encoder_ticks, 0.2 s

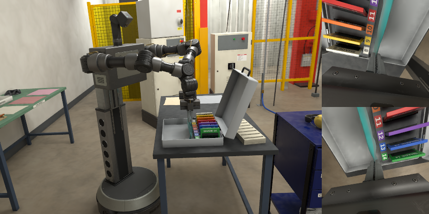R joints 95 -12 -129 44 -63 31 26, 640 -32 140, 0 0 -100, 81 59 0, 2. L joints 97 16 -114 98 -67 4 117, 517 134 140, 0 0 -100, -80 -59 0, 3. Torso joints 793. Base. Camera 1368 -1153 662, -61 73 -31, 78 63 -6
3127,1910,575,2548,1333,2406,2342,2,3157,2232,747,3160,1285,2096,3383,3,793,0,0,2048

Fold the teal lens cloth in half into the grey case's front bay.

3121,1914,578,2555,1336,2395,2344,0,3149,2230,746,3159,1288,2089,3385,5,793,0,0,2048
